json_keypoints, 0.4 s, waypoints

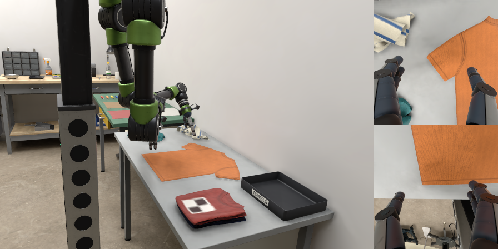R 231 208 902, 0 14 -99, 0 -99 -14, 126, tips 0 -73 146, 12 71 147, -12 71 147. L 524 333 902, 31 0 -95, -17 -98 -6, 126, tips 0 73 146, 12 -71 147, -12 -71 147. Base. Camera -172 -1111 1372, 41 87 -27, 91 -41 5
{"right": {"points": [230.3, 191.5, 1020.6, 230.3, 280.2, 911.6, 231.0, 135.4, 891.8], "thumb": [0.0, -72.9, 145.9], "index": [11.5, 71.5, 147.0], "middle": [-11.5, 71.5, 147.0]}, "left": {"points": [486.9, 333.2, 1016.6, 511.7, 261.5, 898.3, 536.4, 405.3, 906.6], "thumb": [0.0, 73.1, 145.8], "index": [11.5, -71.5, 147.0], "middle": [-11.5, -71.5, 147.0]}, "base": [0.0, 0.0, 0.000]}

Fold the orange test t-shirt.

{"right": {"points": [232.6, 204.3, 1006.2, 231.3, 270.9, 892.2, 234.7, 161.4, 881.4], "thumb": [0.0, -52.9, 145.9], "index": [11.5, 51.3, 147.1], "middle": [-11.5, 51.3, 147.1]}, "left": {"points": [493.5, 331.6, 1012.8, 516.4, 277.6, 894.6, 536.7, 385.4, 900.4], "thumb": [0.0, 53.2, 145.8], "index": [11.5, -51.4, 146.9], "middle": [-11.5, -51.4, 146.9]}, "base": [-0.2, 0.1, 0.000]}
